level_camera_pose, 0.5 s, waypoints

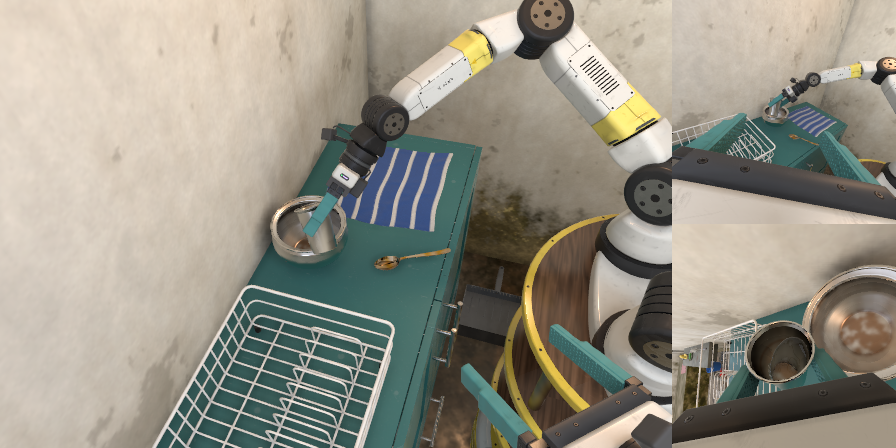R -104 783 711, -59 69 -42, 9 58 81, 64. L 162 533 269, -42 29 86, 91 8 41, 110. Camera 963, -5 74 67, 100 7 0
R474696428441569458509558581064 L540633317458529586591508541110

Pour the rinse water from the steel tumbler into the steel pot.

R472697428441559444524578557055
